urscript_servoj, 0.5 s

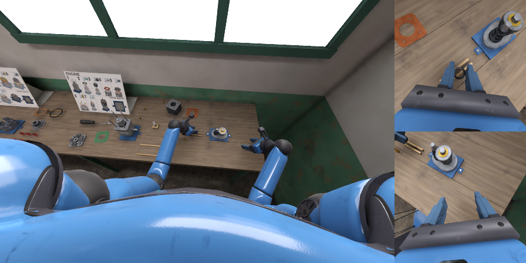R joints 27 -6 113 32 -91 118, 461 -274 126, 44 37 -82, 65 -76 0, 66. L joints -8 7 88 24 -67 135, 562 64 66, 39 -44 -81, -75 -66 0, 28. Torso joints 801. Base. Head 5 60. Camera 96 6 860, 50 4 -87, 9 -100 0
servoj([0.4642, -0.0974, 1.9660, 0.5548, -1.5933, 2.0654]) # right
rq_move(76) # right
servoj([-0.1353, 0.1173, 1.5295, 0.4270, -1.1772, 2.3611]) # left
rq_move(179) # left
set_torso([0.801])
set_base([0.000, 0.000, 0.0000])
set_head([0.0861, 1.0474])

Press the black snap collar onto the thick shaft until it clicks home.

servoj([-0.3501, 0.2195, 1.5416, 0.3378, -1.2220, 2.5595]) # left
rq_move(255) # left
set_base([0.000, 0.000, 0.0001])
set_head([0.0861, 1.0451])
